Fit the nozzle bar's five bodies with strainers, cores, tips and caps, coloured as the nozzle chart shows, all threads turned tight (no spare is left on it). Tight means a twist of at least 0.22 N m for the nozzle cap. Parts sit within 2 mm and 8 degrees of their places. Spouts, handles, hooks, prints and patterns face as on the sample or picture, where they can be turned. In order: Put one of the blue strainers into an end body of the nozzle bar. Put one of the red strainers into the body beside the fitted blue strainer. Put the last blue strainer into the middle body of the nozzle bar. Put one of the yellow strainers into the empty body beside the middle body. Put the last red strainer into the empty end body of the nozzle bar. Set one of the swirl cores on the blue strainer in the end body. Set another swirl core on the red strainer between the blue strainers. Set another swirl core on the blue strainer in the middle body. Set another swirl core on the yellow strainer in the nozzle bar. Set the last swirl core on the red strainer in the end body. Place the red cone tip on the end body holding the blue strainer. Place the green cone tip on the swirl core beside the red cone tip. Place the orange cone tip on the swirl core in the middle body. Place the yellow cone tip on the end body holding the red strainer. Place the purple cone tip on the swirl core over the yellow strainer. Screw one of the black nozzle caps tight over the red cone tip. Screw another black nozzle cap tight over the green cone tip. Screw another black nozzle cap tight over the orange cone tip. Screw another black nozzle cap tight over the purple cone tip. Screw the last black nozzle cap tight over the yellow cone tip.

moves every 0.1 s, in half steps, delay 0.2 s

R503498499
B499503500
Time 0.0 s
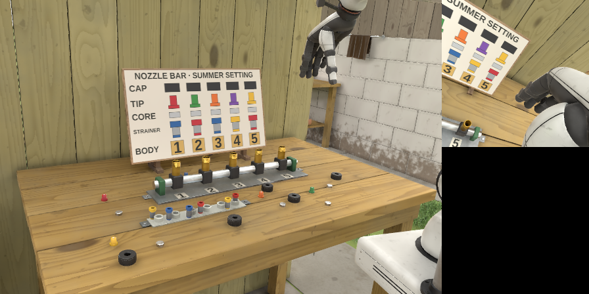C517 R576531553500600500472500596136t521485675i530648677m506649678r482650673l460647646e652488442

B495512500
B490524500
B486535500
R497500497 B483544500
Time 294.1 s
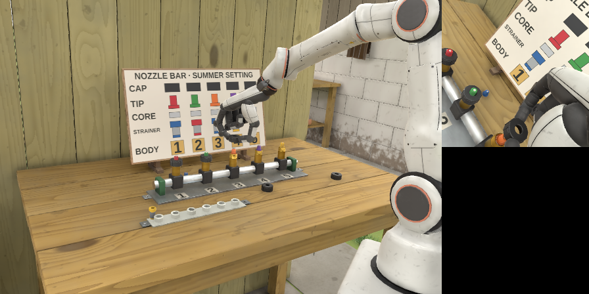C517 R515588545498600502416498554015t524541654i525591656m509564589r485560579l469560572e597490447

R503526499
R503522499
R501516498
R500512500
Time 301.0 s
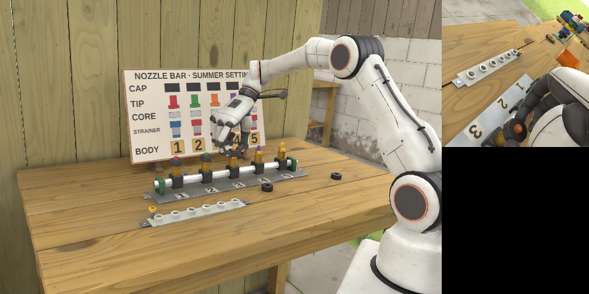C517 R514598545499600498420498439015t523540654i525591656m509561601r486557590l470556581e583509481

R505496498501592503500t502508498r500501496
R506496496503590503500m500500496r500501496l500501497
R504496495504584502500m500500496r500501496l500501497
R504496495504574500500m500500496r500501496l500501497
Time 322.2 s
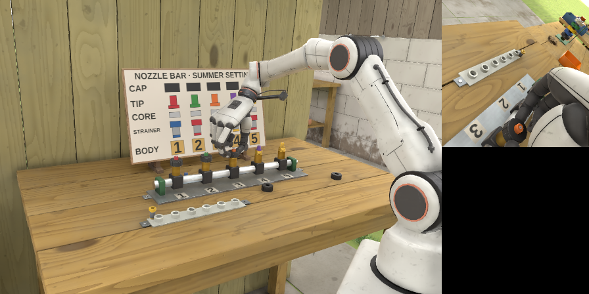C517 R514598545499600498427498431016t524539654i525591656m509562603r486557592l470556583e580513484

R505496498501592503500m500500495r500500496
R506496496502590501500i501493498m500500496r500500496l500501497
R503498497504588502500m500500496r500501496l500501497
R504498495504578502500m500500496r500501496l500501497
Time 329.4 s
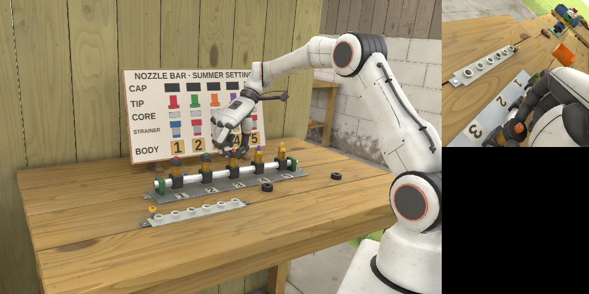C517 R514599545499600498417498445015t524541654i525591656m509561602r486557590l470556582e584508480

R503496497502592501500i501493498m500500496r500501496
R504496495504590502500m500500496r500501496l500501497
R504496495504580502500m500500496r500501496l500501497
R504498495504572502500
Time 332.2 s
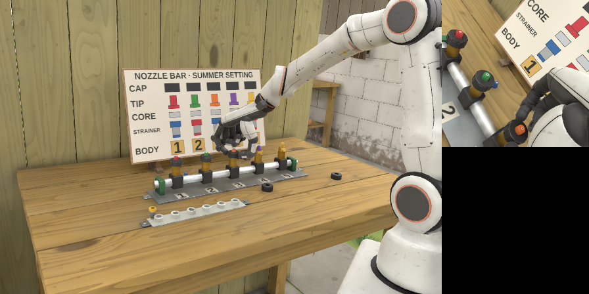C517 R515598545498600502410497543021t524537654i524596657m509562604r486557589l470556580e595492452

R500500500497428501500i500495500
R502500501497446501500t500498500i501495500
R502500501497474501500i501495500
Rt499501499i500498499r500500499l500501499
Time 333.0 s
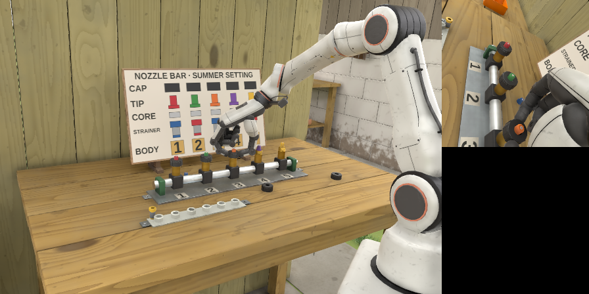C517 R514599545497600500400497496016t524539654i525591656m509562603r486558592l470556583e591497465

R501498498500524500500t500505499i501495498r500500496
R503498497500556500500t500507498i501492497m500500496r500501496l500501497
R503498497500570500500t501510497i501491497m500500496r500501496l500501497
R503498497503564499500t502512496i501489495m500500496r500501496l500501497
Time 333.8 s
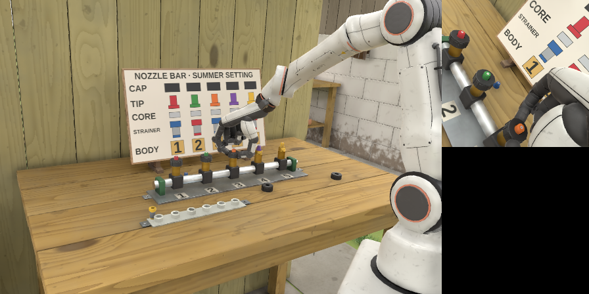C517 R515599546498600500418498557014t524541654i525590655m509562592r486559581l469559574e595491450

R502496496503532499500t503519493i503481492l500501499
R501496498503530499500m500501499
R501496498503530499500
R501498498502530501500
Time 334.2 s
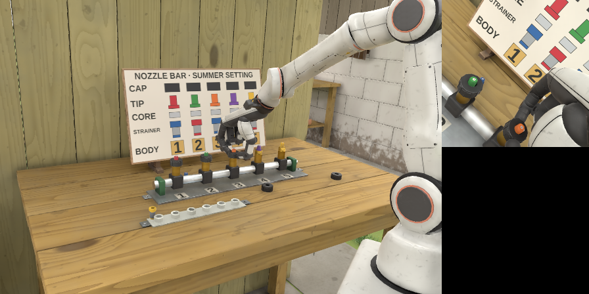C517 R515599545498600501433498574015t524541654i525590656m509564590r486560580l469560572e596490447

R499498497502530501500
R499498497503530499500
R499498497501530498500
R499498497501530498500
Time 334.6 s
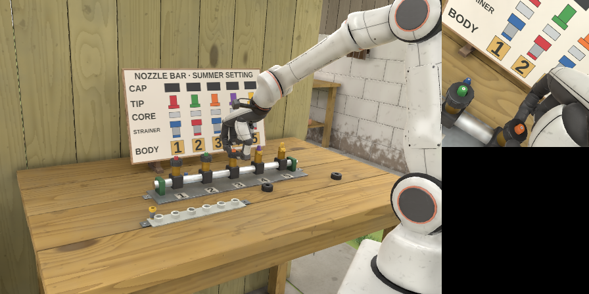C517 R515599545498600502451497587015t523541654i525590656m509564589r485561580l468560572e596490445

R499498497503530499500
R499498497503530499500
R500498500500530500500t505520492
R500498500500530500500
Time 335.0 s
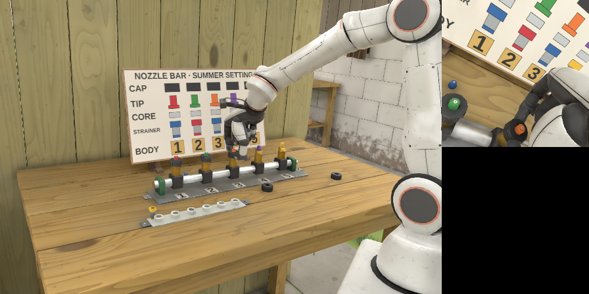C517 R515599545499600503475497597015t522541654i525590656m509564589r485561580l468560572e594490444

R500496500501530498500
R498496499501530498500
R498498499500532500500
R499498497500532500500
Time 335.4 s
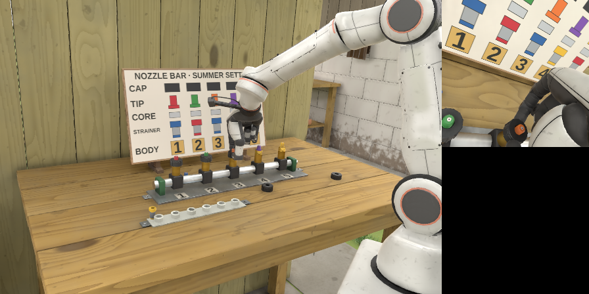C517 R515599545499600502494498600015t522541654i525589656m509564589r485561580l468560572e591491445

R499498497501532498500t507520492
R499498497501530498500
R501498498500530500500
R501498498500532500500
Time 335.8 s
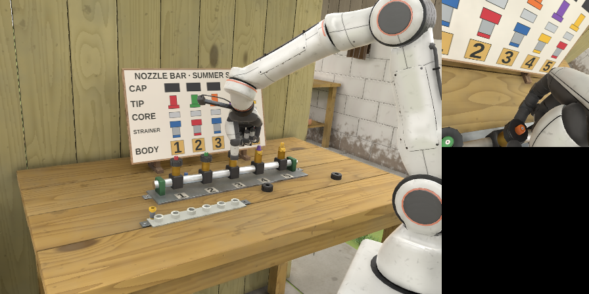C517 R515599545500600503519497598014t521541654i525590656m509564589r485561580l468560572e586492448

R499498497498532499500
R499498497498526499500t509520492
R501498498500518500500
R501498498500514500500
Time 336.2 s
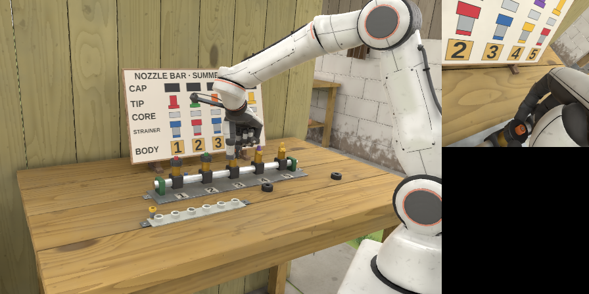C517 R515599545501600503539497592014t520541654i525590656m509564589r485561580l468560572e581495450

R503498499500500500500
hold
hold
hold
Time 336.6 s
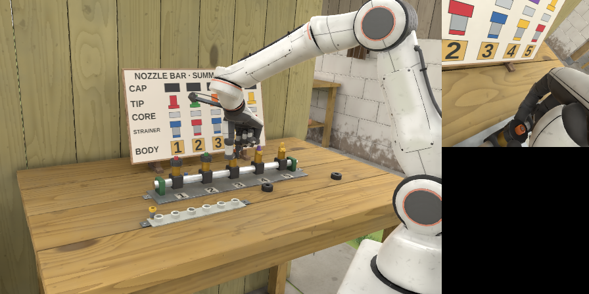C517 R516599545500600503540497591014t521541654i525590656m509564589r485561580l468560572e581495451

hold
Rt509519492i503483492
Rt504509497i501491497
R500496500t499500500i500499500
Rt500499500i500501500
Rt501499500i500502500
Rt501498499i500502499
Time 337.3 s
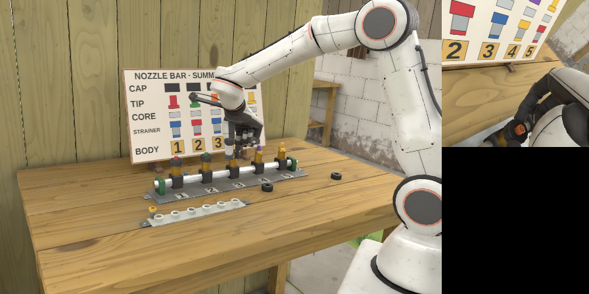C517 R515598545500600503540497591016t521540654i525590657m509564589r485561580l468560572e581495451

Rt500497500i499503499
Rt500491502i498509499m500498507r500497504l500500503
Rt501494501m500497510r500497509l501497506
Rt502497500i499505500m500497511r500497509l501496509
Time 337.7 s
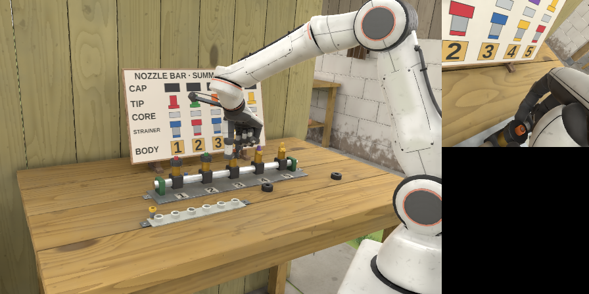C517 R515598545500600503541497591021t521537654i525594656m509564589r485560580l468560572e581495451

Rt502501499m500500509r500499504l501498505
R503494499m500501506r500500503
R503476497r500500503l501500502
R503454497500498500500m500500502
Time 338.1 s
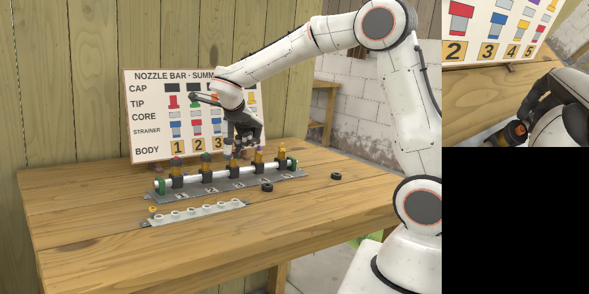C517 R515598545500600503541497591027t523532655i523600656m509561601r486557589l469556580e581495451

R512444498500488500500r500500503l500500502
R521448496500476500500r500500503l500500502
R529468493500468500500
R531488494500466500500
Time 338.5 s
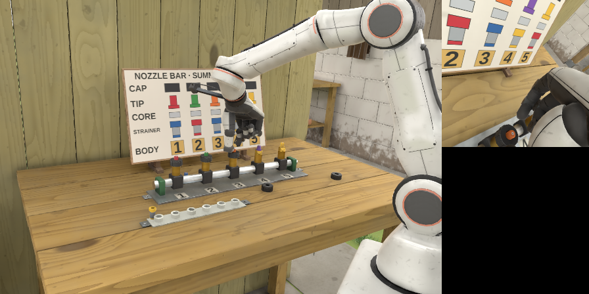C517 R517589544501600503535497593027t523533655i523600656m509561605r486557592l469556582e587492446

R531502494500464500500l501499501
R532506492500464500500
R533508490500464500500
R531508489499464502500
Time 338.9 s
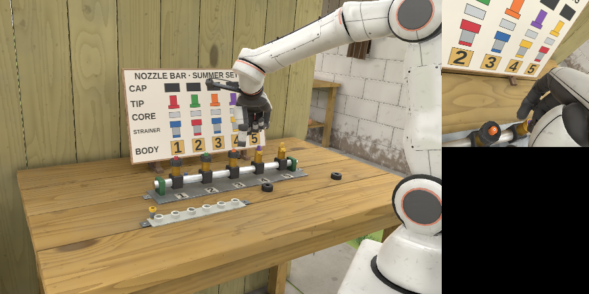C517 R522587543500600503513497599027t523533655i523600656m509561605r486557594l469556584e595489441

R531510489499462502500
R531510489500464500500
R530512487500464500500
R529512484499464502500
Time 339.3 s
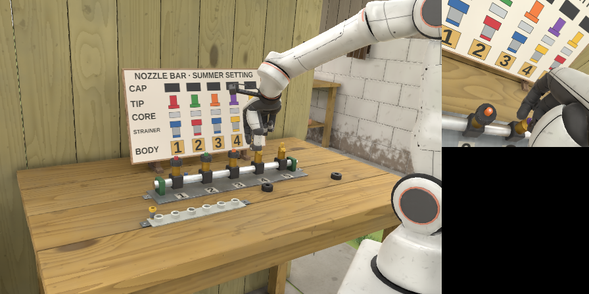C517 R530589541500600502480498598027t523533655i523600656m509561605r486557594l470555584e604488434

R526510485499466502500
R524508489500470500500
R523512488500472500500
R522516485497472501500
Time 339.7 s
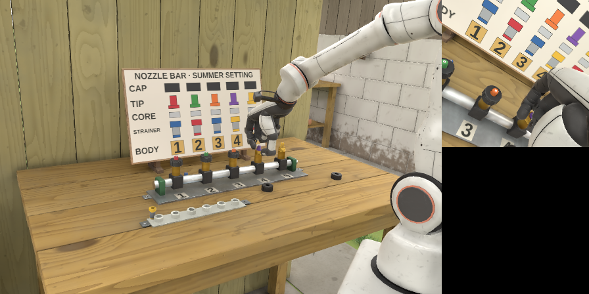C517 R535592538499600502458497591027t523533655i523600656m509561605r486557594l470555584e608487430

R519520486499470502500
R519530486500470500500
R519540486500472500500
R516542487497476501500
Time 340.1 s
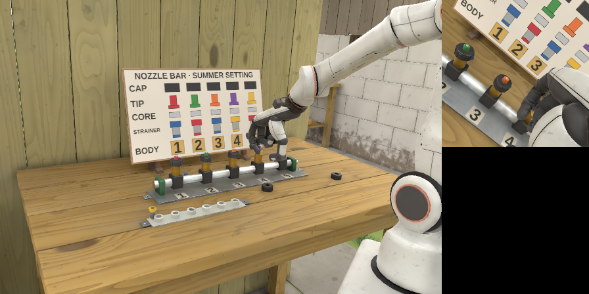C517 R540596535498600503437497577027t523533655i523600656m509561605r486557594l470555584e609487429

R513536490499480502500
R508524492500486500500
R504512495500494500500
hold
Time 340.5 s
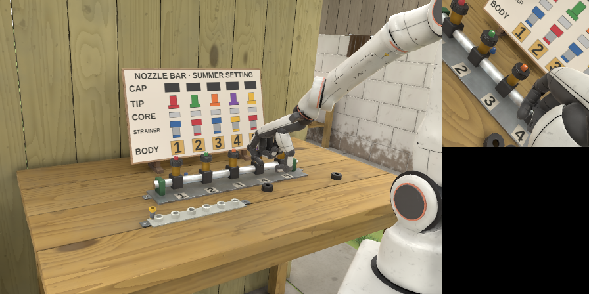C517 R543604533498600502426497567027t523533655i523600656m509561605r486557594l470555584e607487431

hold
hold
R498512499
R498528499500498500500
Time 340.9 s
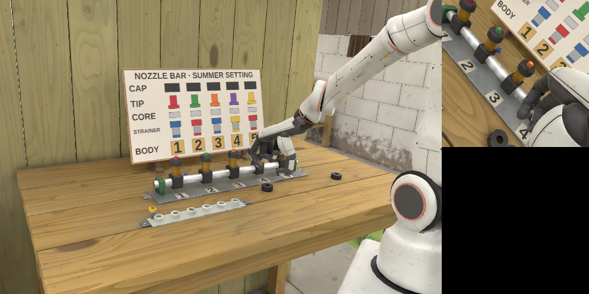C517 R543605532498600502424497565027t523533655i523600656m509561605r486557594l470555584e607488432

R498540499
R498544499
R498542499
R500536500t501505500i500498500
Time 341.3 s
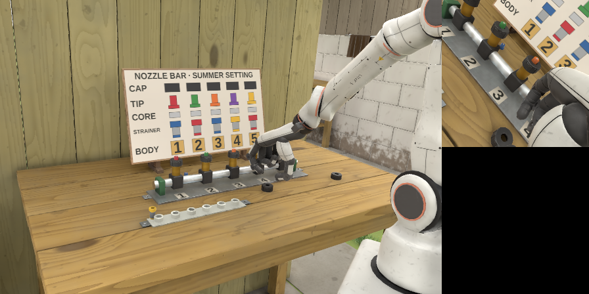C517 R543611532498600501423498564027t523533655i523600656m509561605r486557594l470555584e606488436

R500524500t501507500i500496500
R501516498i501496500
R501508498i500496501
Rt500502500i500496501
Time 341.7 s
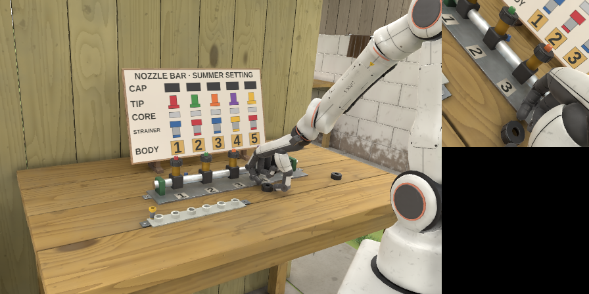C517 R543619532498600501423498564021t524538655i524598656m509561605r486557594l470555584e603489442

Ri500495500
Rt501502500i501495500
Rt500498500i500499500
Rt500501498i501497498m500500498r500500498l500500499
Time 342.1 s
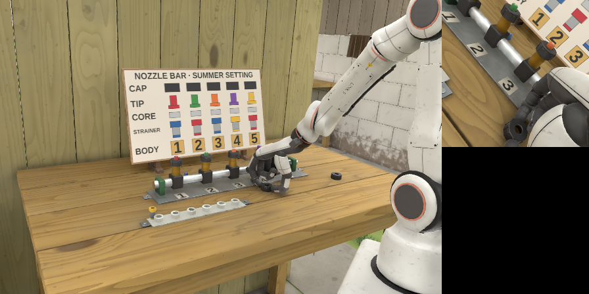C517 R543620532498600502423498564016t524540655i524593657m509561605r486557594l470555584e603489442

Rt500505498i501494497m500500495r500500496l501500496
Rt500508497i501492496r500500496
Rm500500495r500500496l501501496
Rt501509498i501492498m500500495r500500496l501501496
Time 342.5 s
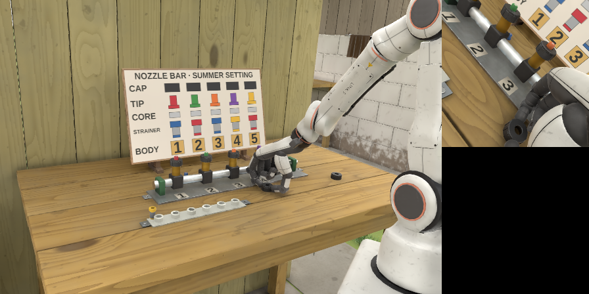C517 R543620532498600502423498564015t524540654i525591656m509561602r486557591l470555582e603489442

Rr500501496
R499498502500498500500m500500496r500501496l501501497
Rm500500496r500501496l500501497
R500500500
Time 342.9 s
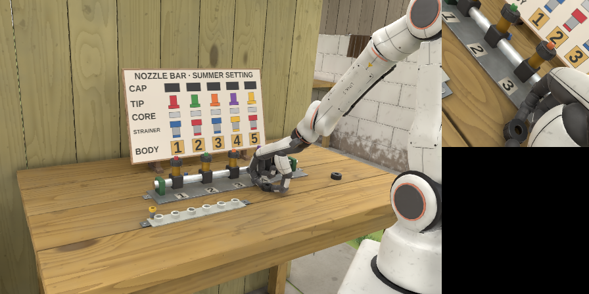C517 R543620532498600502423498564014t524541654i524591656m509561596r486557587l470557578e603489442

Rt501508497m500500496r500501496l500501497
hold
R500486500m500501497r500501497l500501498
R500464500m500502498r499502498l500501498
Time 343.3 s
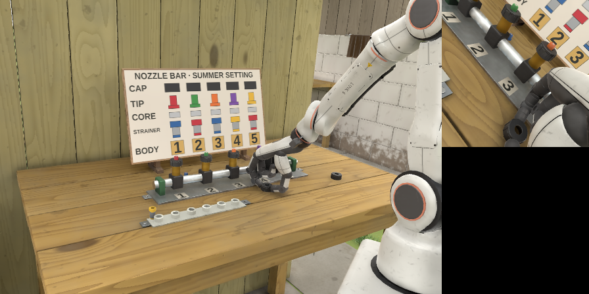C517 R543620532498600501423498563014t524541654i524591657m509562592r486558583l470558575e603489442

R502438505
R504416515
R506402527498502499500m500501500r500502499
R506398537
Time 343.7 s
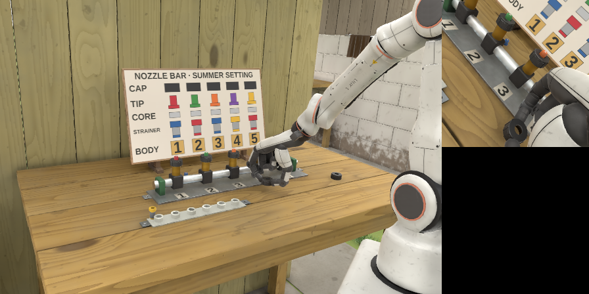C517 R543611533498600502423497563015t524541654i524591657m509563589r486559580l469559572e606488436

R506400548498502499500
R503406554500502500500
R496420561500504500500
R485442570500506500500
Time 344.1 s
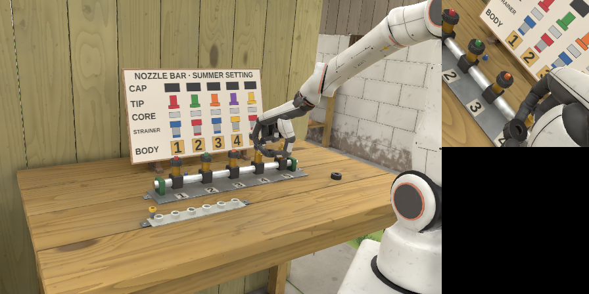C517 R543591541498600501423497564015t524541654i524591657m509564589r486561579l469559572e607488433

R477472564
R471498547501504498500
R476510527
R487506510
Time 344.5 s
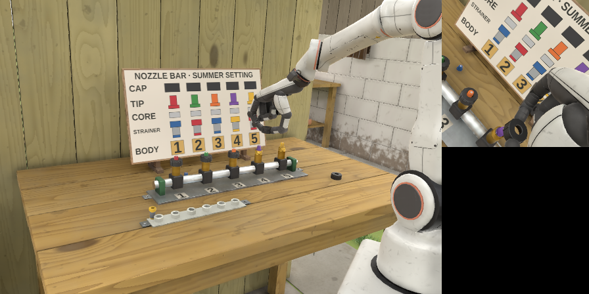C517 R540579556498600501426498567015t524541654i524591657m509564589r486561579l469559572e603489444

hold
hold
hold
R499510497501500503500
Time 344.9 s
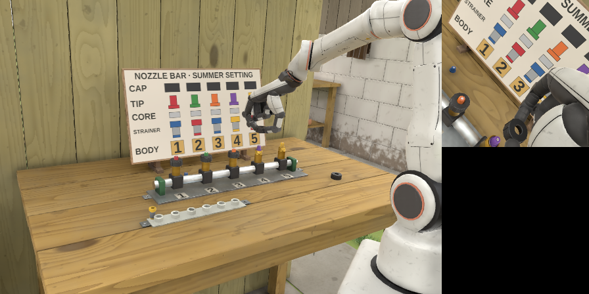C517 R537580558499600501426498568015t524541654i524591657m509564589r486561579l469559572e602489446

R499522497
R497532497
R496534498
R499536497
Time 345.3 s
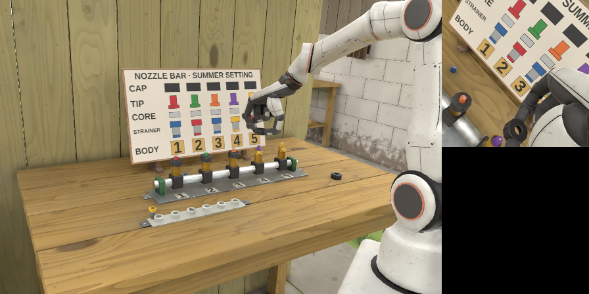C517 R537583558498600502426497568015t524541654i524591657m509564589r486561579l469559572e602489446

R501532498
R501530498
R500526500
R500520500
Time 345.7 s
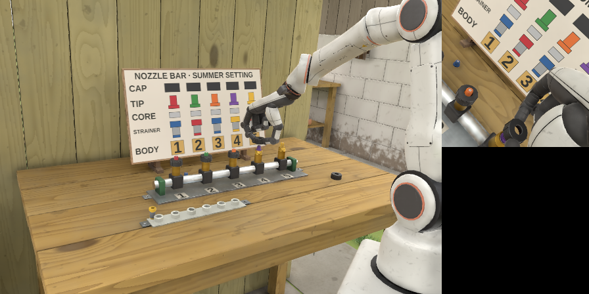C517 R537590558498600502426497568015t524541654i524591657m509564589r486561579l469559572e601490448

R501518498
R501514498
R501510498
hold
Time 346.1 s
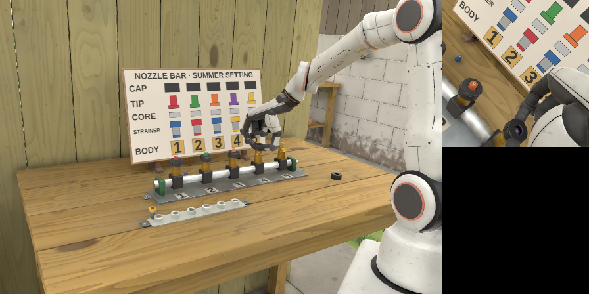C517 R537596558498600502426497568015t524541654i524591657m509564589r486561579l469559572e600490450

hold
R501500498500518500500
R501500498500534500500
R501498498501536498500
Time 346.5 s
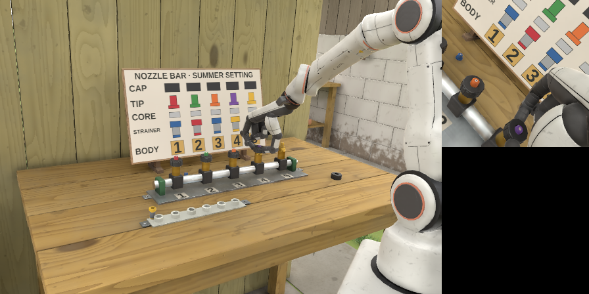C517 R537597558498600502428497569015t524541654i525591657m509564589r486561579l469559572e600490449

R500498500501534498500
R500498500503534499500
R500498500503532499500
R500500500501532498500
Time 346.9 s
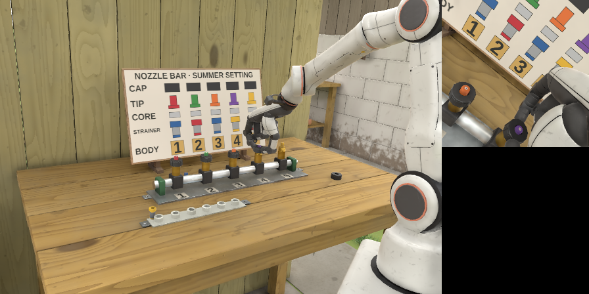C517 R537597558498600502446497584015t524541654i525591657m509564589r486561579l469559572e600490447

R500500500501532498500t502507498i501493497
R500498500501534498500
R500498500500540500500
R500500500501546498500
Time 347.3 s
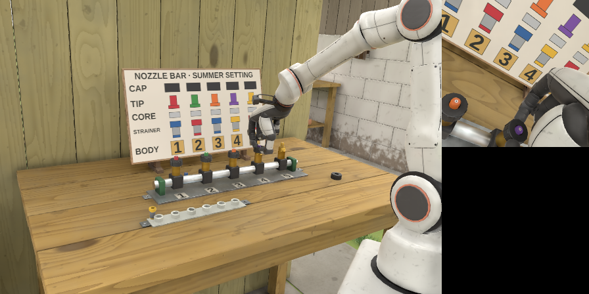C517 R537597558499600503468497595015t524541654i525590656m509564589r486561579l469559572e599489445

R500500500501558498500
R498498499501570498500
R498498499501580498500
R498500499501586498500
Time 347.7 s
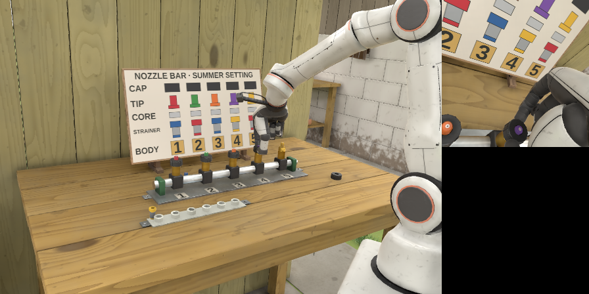C517 R537597558499600503503497600016t524541654i525590656m509564589r486561579l469559572e596490446

R498498499499590497500
R498498499497592497500
R498500499497592497500
R496500498499590497500
